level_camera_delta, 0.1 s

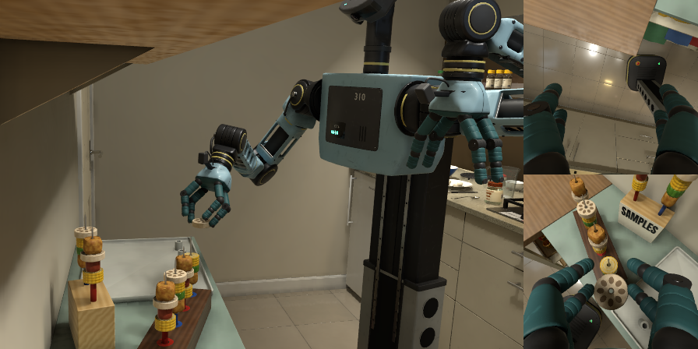R -132 320 1175, -28 77 -57, -90 0 43, 38, tips 19 -27 131, 19 27 131, -19 29 131, -19 -29 131. L 304 121 798, 0 100 0, -50 0 86, 112, tips 19 66 131, 19 -66 131, -19 -66 131, -19 66 131. Base. Camera 548, 1 18 98, 100 -4 0

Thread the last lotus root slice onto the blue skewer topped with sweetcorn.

R502499497500499500500t500500500i500500500m500490498r500510498 L500500500 B500500500
